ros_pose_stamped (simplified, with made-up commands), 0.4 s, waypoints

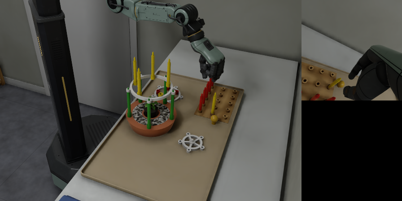R 391 -598 198, -1 1 -100, 42 -91 -1, 9, tips 19 36 149, 21 76 150, 8 52 89, -13 48 80. Base. Camera -276 -1494 907, 33 72 -60, 91 -41 0
pose: {position: {x: 0.3905, y: -0.5977, z: 0.1977}, orientation: {x: -0.976, y: -0.217, z: 0.004, w: 0.004}}
gripper: {position: 0.0089}
thumb: {thumb_x: 0.0192, thumb_y: 0.0361, thumb_z: 0.1485}
index: {index_x: 0.0210, index_y: 0.0760, index_z: 0.1498}
middle: {middle_x: 0.0082, middle_y: 0.0521, middle_z: 0.0891}
ring: {ring_x: -0.0134, ring_y: 0.0484, ring_z: 0.0797}
base: {forward: 0.0000, left: 0.0000, turn_left: 0.000}

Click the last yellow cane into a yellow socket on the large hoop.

pose: {position: {x: 0.4139, y: -0.6237, z: 0.1537}, orientation: {x: -0.970, y: -0.242, z: 0.002, w: 0.001}}
gripper: {position: 0.0087}
thumb: {thumb_x: 0.0192, thumb_y: 0.0362, thumb_z: 0.1485}
index: {index_x: 0.0209, index_y: 0.0759, index_z: 0.1498}
middle: {middle_x: 0.0081, middle_y: 0.0522, middle_z: 0.0892}
ring: {ring_x: -0.0133, ring_y: 0.0484, ring_z: 0.0798}
